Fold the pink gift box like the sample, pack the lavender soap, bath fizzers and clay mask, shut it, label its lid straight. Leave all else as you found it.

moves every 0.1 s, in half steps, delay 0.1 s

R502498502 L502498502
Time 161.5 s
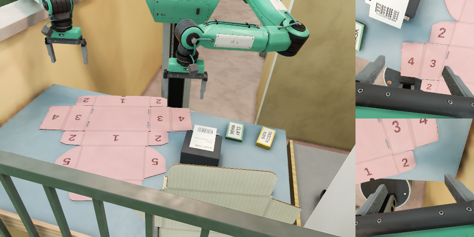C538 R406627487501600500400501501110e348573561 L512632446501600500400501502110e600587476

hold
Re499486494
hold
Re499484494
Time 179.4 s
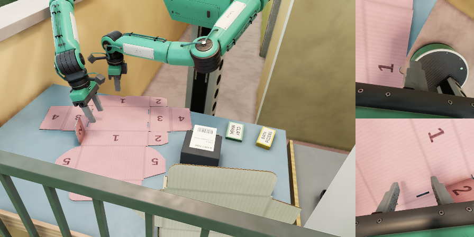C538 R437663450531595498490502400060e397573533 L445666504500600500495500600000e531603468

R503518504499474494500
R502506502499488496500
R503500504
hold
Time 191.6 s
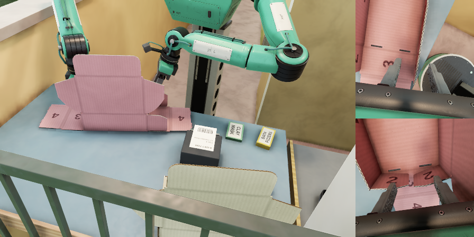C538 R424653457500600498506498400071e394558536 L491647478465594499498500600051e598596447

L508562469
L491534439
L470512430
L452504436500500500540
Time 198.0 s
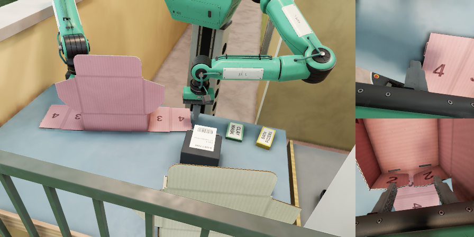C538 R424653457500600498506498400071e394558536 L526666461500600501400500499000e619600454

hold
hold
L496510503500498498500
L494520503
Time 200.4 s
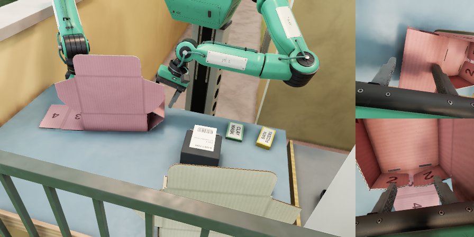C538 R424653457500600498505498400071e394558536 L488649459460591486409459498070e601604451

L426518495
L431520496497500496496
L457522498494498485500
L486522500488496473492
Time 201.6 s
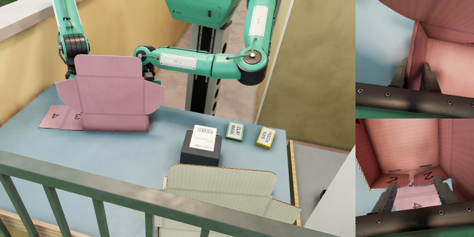C538 R424653457500600498505498400071e394558536 L479663458501591459400500498027e566605453

L516534500e516508500
L514540500
L512536500502500498500
L512530500
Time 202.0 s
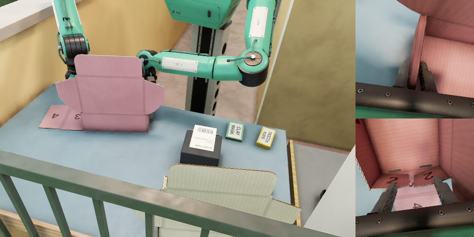C538 R424653457500600498505498400071e394558536 L480667458500591460400499498019e568606453

R500500498500500500500 L500498498500500500500
hold
hold
R503502506
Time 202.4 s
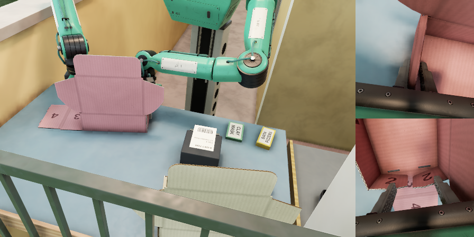C538 R424653456500600498505498400072e394558537 L479667458501592461400500498019e568606453

hold
R503504504 L506504501
R501510504 L510510499496502501500
R501516504 L514518496496504499500
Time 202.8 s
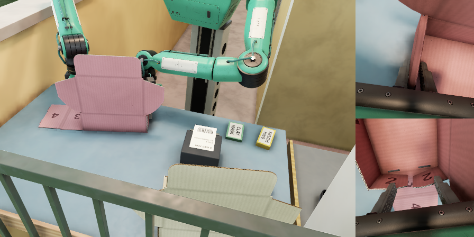C538 R424653456500600498505498400072e394558537 L479666458500592460400499498019e568606453

L514526496
L514532496
L514532496
L513532494496502499481
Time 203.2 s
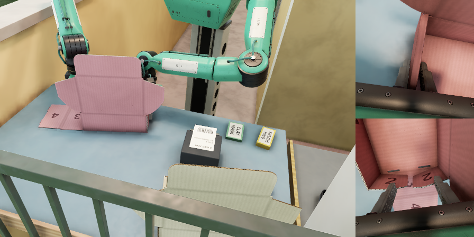C538 R424653456500600497505497400072e394558536 L480667458500592460400500499019e568606453

L513534494
L509538495494502501500
L505540493
L507542493494500499497
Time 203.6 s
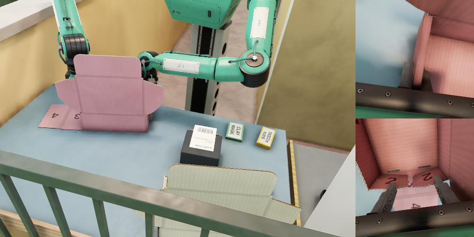C538 R424653456500600497506497400072e394558536 L480668458500592461400499499009e569606453

L507544493
L507544493494500499506
hold
hold
hold
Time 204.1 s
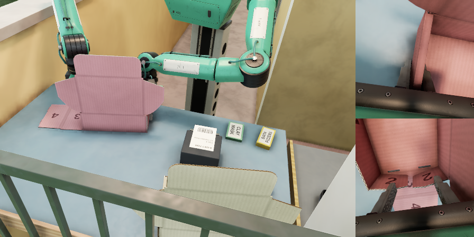C538 R424653456500600497506497400072e394558536 L480668458499593462400499499015e569607453

R498490514504504499500
R489468524508508497496 L509538491
R458470514505508495500e483484525 L509538491
R432496504501504492500e483504523
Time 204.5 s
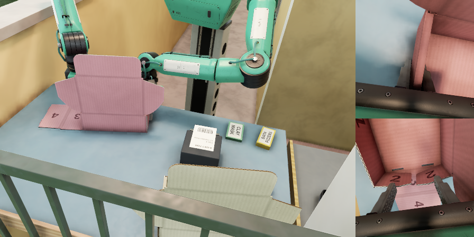C538 R422648460501600501502500400068e392556540 L480668458499593463400498499015e570607453

R451546499501500492500e493532507
R490580499
R526564498500500498500
R546528497
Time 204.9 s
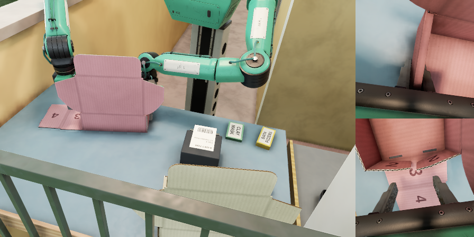C538 R415659460505600501501501400068e392563540 L480669458499593463400498500015e570607453

R552508498500500502500
R555504500501500506500
R555502500499500508500e519488475
R551502501499500506540e519490475
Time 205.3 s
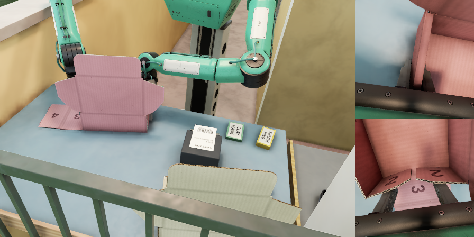C538 R426661460503600501501501400068e395562535 L480668458499593463400498500015e570607453

R532500499e514494482
R512502498e507502491
hold
L509534491
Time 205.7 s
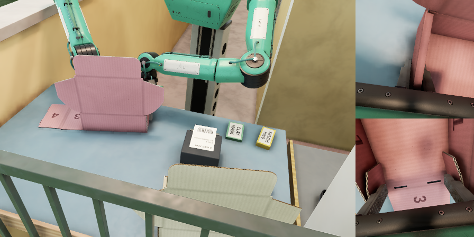C538 R432661460501600500501500400108e396562533 L480668458499593463400498500015e570607453

R500500500 L509516491e496498499
R496498501500500502490 L509498493490500497500e497490494
R476488499500500502490 L509494493
R454476503500500500490 L507498495492500499485
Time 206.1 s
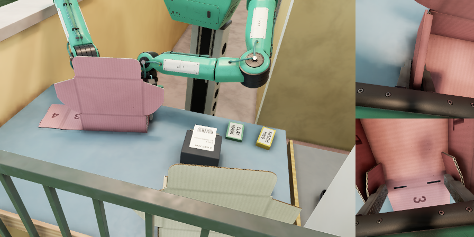C538 R430661460500600501501501400097e395561534 L481668458499592461400499500015e570605452

R444472504500506500460
R446478504500512500460 L506502497
R462486502500522500460e493496507 L511502478498506500500
R476494499500532500460e500496500 L518502455498512500500
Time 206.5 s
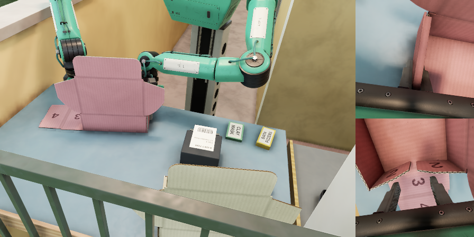C538 R419656460501600501494501400039e392559539 L481667457499591460400500500009e571604451

R485496496500536502472 L522500444496514501500
R488498498500536502500 L524500444496514501500
R490498497500538500500 L523500446498514500500
R490500497500538500500 L521500446498514500500
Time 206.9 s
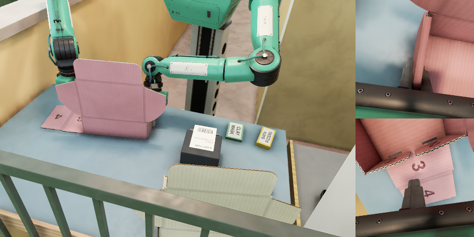C538 R415655459500600501467501405000e392559540 L485667445495591460401500511009e579601449

R492500497500536500500 L520498445498514500500
R492498499498536500500e503500493 L520498445498514500500
R492498499498536500500e505496493 L519498447498512500500
R492498497500536500500 L519498451498512500500
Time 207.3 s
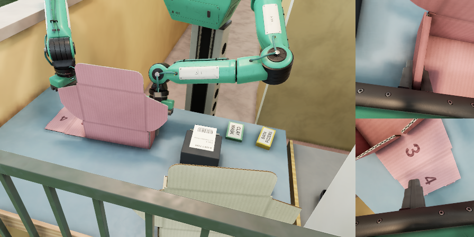C538 R412655458501600501442501419000e392558539 L489667433491591460402500522009e586597447

R492498499500536502500 L519498451498514500500e521482493
R492496497500536502500 L519496451498514500500
R492498497500536500500 L512498470
R490500497500536500500 L505500491500502500510
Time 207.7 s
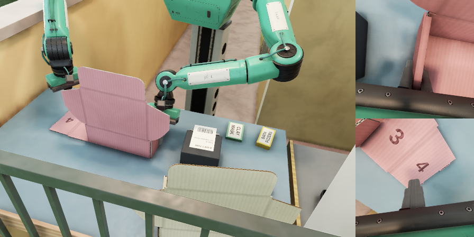C538 R410655458500600501422501438000e392558539 L492667422487591461405500531009e590594446

R490500499498536500500 L500498502
R490500499498536500500 L501496504
R490500499500536500500e507502491 L500496502e496504501
R490502497500536500500e508502489 Le494500499
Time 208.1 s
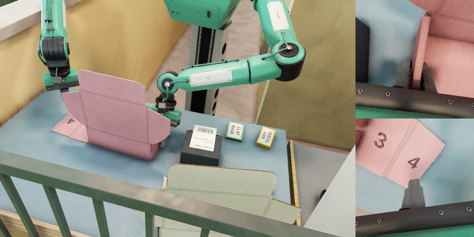C538 R408656457501600501407501462000e392558539 L492667422487591461405500532019e591594446

R489502495500536500500e507506491
R490504497500536500500e507508491
R488506498500536502500
R486508498500536502500
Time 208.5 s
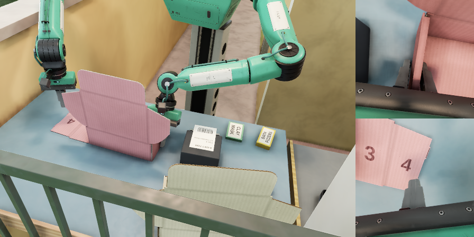C538 R405657456501600501401501490000e393559538 L492667422487591461405500532019e590593446

R482516499498536500500 L502498502
R477524497498538500500
R473538496500538500500
R471546494500534500500e517538479 L500498502
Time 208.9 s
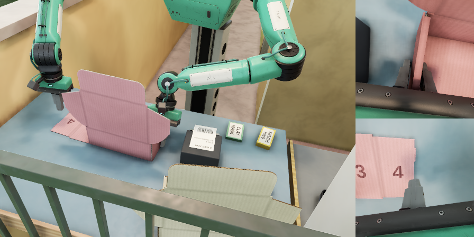C538 R400661455501600501402500518000e394563537 L492667422487591461405500532019e591593446

R481532497500520500500e514524486
hold
R500496502
hold
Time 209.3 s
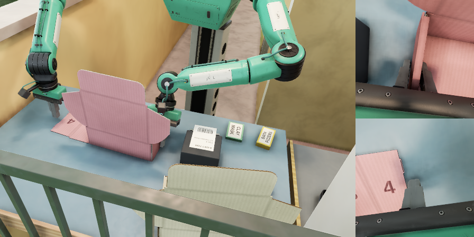C538 R397667454501600501405501531000e395566535 L492667422487591461405500532019e591593446

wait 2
L502498502
hold
R501498504
hold
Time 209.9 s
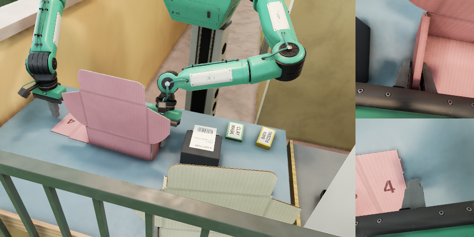C538 R397667454501600501405501530000e395566536 L492667422487591461405500532019e591593446

hold
hold
R508510497 L502510502
R511522492498500500500 L502520502500498500500
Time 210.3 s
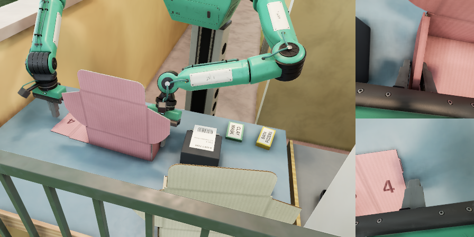C538 R397668454501600501405501530000e395566535 L493667422487591461405500532019e591594446

R509522495 L504526499
R506516499 L506534499
R510510497 L506534499
R513502494
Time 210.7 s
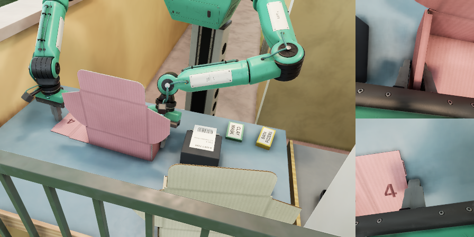C538 R398671454501600500405501531000e397569534 L492668422487592463405499531019e590595446

R515490494
R511476494498500498500
R513464494490500487500
R521458493482500474500e469492539
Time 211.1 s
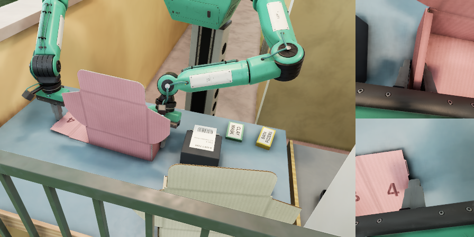C538 R400667453504600497405504531000e395567536 L492668423487592464405499531019e590595446

R527456492479502469500e468496543
R535458489479502469500e472506542
R548458485479502469500e477508538
R558460481482502472500
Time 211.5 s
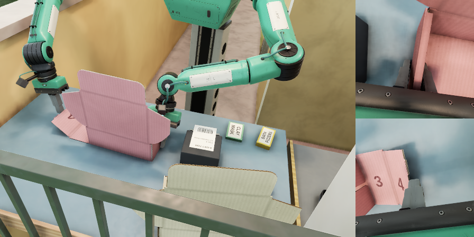C538 R406657451525595482409530529000e388567545 L492668422487592464405499531019e590595446

R562460481489500483500
R564458481495500493535
R565466476497500496500
R569482474497502494540e515494476
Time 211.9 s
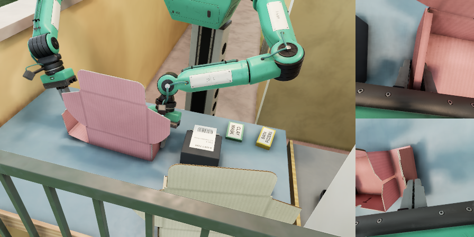C538 R419649447532592477412538528023e388565545 L492668422487592464405499531019e590595446

R569496472497502494540e520498469
R569508472498500498529e525506462
R569516472e530508457
R569518474e532506457
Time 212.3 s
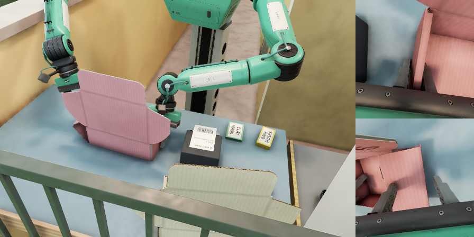C538 R434650441534591475413541528070e393565538 L492668423487592464405499531019e590595446

R569518476
R564520479500502502496
R538520486498504514500
R511520494494504529489
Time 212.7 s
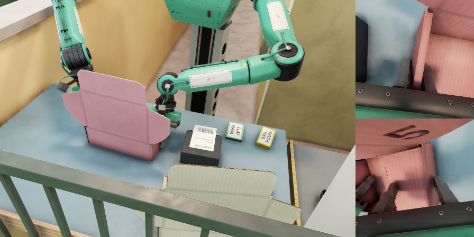C538 R446654437530592474412537529067e399565530 L492668422487592464405499531019e590595446

R500522498493504533500
R500526500493504533492
R496532503493502533500e527492474
R496536503492502529490e517518481
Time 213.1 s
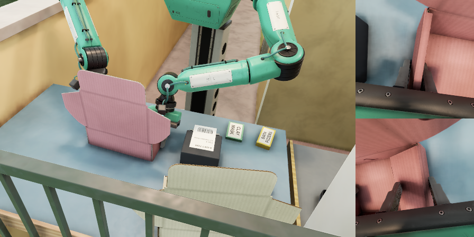C538 R445659437503595468406513530051e405557523 L492668422487592464405499531019e590595446

R492538503490502526500e509532493 Le497516507
R494538503489500522490e504540497
R487532506494500511486
R487530506498500500490
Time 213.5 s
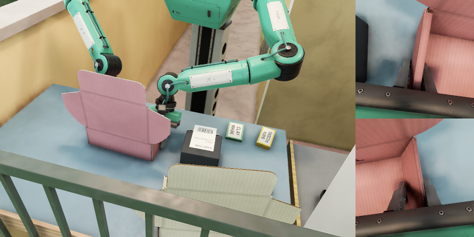C538 R442664437488591461405500530028e406562523 L492668422487592464405499531019e590595446

R485534508500500500490
R487536506502500500496
R490536503
R490534503
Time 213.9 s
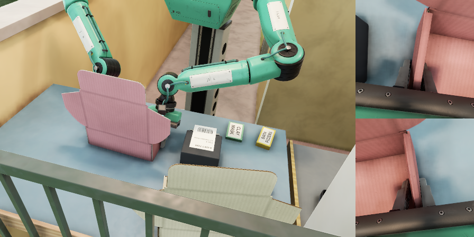C538 R441668438489592461405501530020e405565524 L493668422487592464405499531019e590595446

R490534501
R490532501498500502497
R498502498500500500508 L498502498500500500500
R499500496498498498490
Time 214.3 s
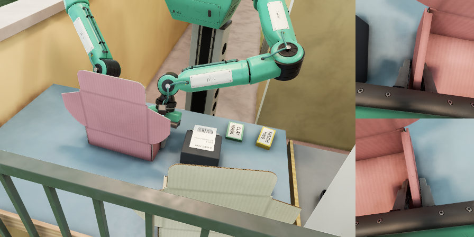C538 R441668438489593464405500531018e406565523 L492668423488593466405499531019e589595446

hold
R499504504
R504506501498500500509 L502506502496500501497
hold
